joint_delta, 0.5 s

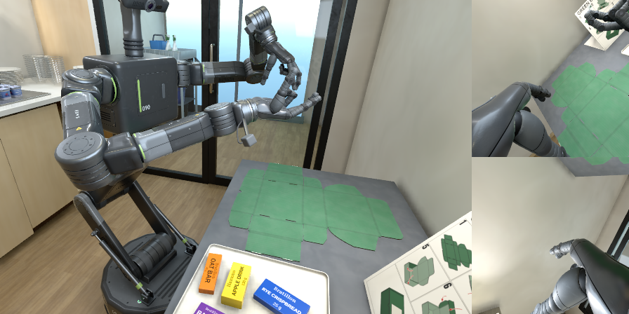R joints 73 37 -67 99 -24 -11 -64, 619 -38 443, 57 32 76, 37 73 -58, 96, tips 15 -12 123, 23 106 124, 6 106 125, -10 40 66, -21 39 60. L joints 94 42 -51 107 69 -110 52, 472 202 397, 0 0 -100, -100 0 0, 96, tips 15 12 123, 23 -106 124, 6 -106 125, -10 -40 66, -22 -39 60. Torso joints 300. Base. Camera 772 -702 557, -40 81 -43, 88 47 5

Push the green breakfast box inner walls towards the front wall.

R439421524486747135816500t500500500i500500500r500500500l500500500 L501500501500501499500500t500500500i500500500m500500500r500500500l500500500 B500500500
